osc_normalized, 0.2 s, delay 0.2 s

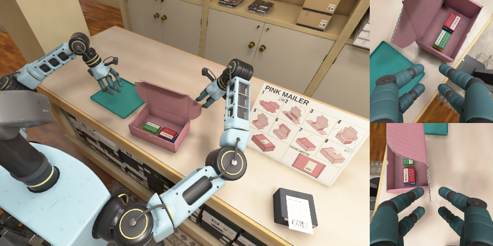R 609 -178 1136, 8 53 -85, 99 -9 4, 22, tips 19 -19 131, 19 19 131, -19 19 131, -19 -19 131. L 505 199 1125, 16 -35 -92, -87 -49 4, 22, tips 18 19 131, 19 -19 131, -19 -19 130, -19 19 131. Base. Camera 9 -379 1701, 60 28 -75, 45 -89 2

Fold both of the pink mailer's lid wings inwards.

[0.001, 0.000, -0.002, 0.000, 0.000, 0.000, 0.61, 0.000, 0.000, 0.000, 0.000, 0.000, 0.000, 0.000, 0.000, 0.000, 0.000, 0.000, 0.000, 0.275, -0.065, 0.006, -0.051, -0.074, -0.231, 0.60, 0.000, 0.000, 0.000, 0.000, 0.000, 0.000, 0.000, 0.000, 0.000, 0.000, 0.000, 0.000, 0.000, 0.000, 0.000]
